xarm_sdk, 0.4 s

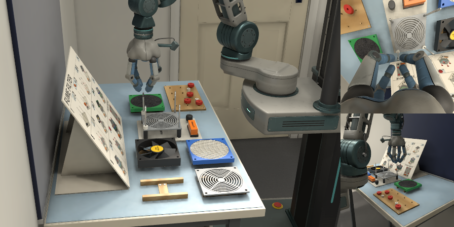R 524 72 146, 0 0 -100, 80 60 0, 24, tips 0 -21 157, 22 0 158, 0 21 158, -21 0 157. Base. Camera 564 1417 696, -8 -90 -44, -100 9 1
arm.set_servo_cartesian([524.0, 71.7, 145.5, 179.9, 0.1, 126.7])
arm.set_gripper_position(126)
arm.move_thumb(0.0, -21.4, 157.0)
arm.move_index(21.8, 0.0, 157.7)
arm.move_middle(0.0, 21.3, 157.8)
arm.move_ring(-21.2, 0.0, 157.1)
base.move(0.0, 0.0, 0.0)

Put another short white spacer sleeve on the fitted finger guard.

arm.set_servo_cartesian([485.0, 14.7, 158.6, 179.8, 0.2, 123.3])
arm.move_index(21.4, 0.0, 157.6)
arm.move_middle(0.0, 21.2, 157.9)
arm.move_ring(-21.8, 0.0, 157.1)
